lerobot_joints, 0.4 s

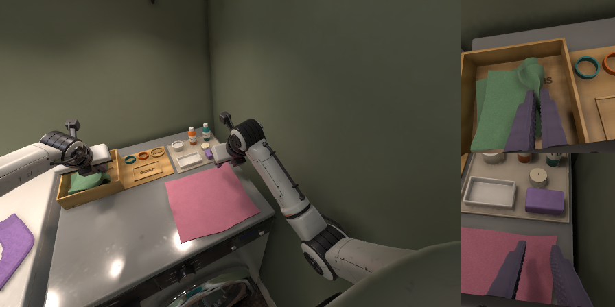R joints 28 12 -10 101 9 -92 14, 607 -249 59, 57 -3 -82, -4 -100 0, 35. L joints 84 8 -108 37 -104 43 -137, 780 147 52, 61 1 -79, 1 -100 0, 8. Torso joints 396. Head -27 40. Camera 146 -39 525, 68 -35 -64, -46 -89 0
{"right_j1.pos": 28.1, "right_j2.pos": 11.8, "right_j3.pos": -10.2, "right_j4.pos": 100.6, "right_j5.pos": 8.8, "right_j6.pos": -91.8, "right_j7.pos": 13.9, "right_grip.pos": 28, "left_j1.pos": 84.3, "left_j2.pos": 7.9, "left_j3.pos": -107.7, "left_j4.pos": 36.8, "left_j5.pos": -103.7, "left_j6.pos": 43.5, "left_j7.pos": -137.4, "left_grip.pos": 6, "t1.pos": 396.3, "pan.pos": -27.1, "tilt.pos": 40.0}

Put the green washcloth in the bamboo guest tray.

{"right_j1.pos": 28.2, "right_j2.pos": 11.8, "right_j3.pos": -10.2, "right_j4.pos": 100.3, "right_j5.pos": 8.8, "right_j6.pos": -91.6, "right_j7.pos": 13.8, "right_grip.pos": 28, "left_j1.pos": 81.6, "left_j2.pos": 5.1, "left_j3.pos": -107.1, "left_j4.pos": 31.3, "left_j5.pos": -102.7, "left_j6.pos": 41.9, "left_j7.pos": -140.2, "left_grip.pos": 3, "t1.pos": 396.2, "pan.pos": -27.0, "tilt.pos": 39.9}
